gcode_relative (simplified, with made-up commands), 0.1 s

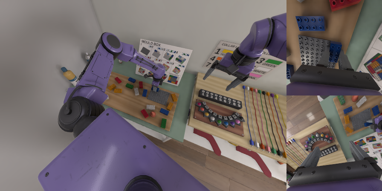R 538 -56 354, 0 0 -100, 0 100 0, 94. L 537 248 37, 0 0 -100, 96 27 0, 31. Base. Head 38 59. Camera 104 42 703, 40 31 -86, 61 -79 0

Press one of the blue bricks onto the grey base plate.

T2 G91 G1 X0.0 Y0.0 Z0.0 A0.0 B0.0 C0.0 S20.7
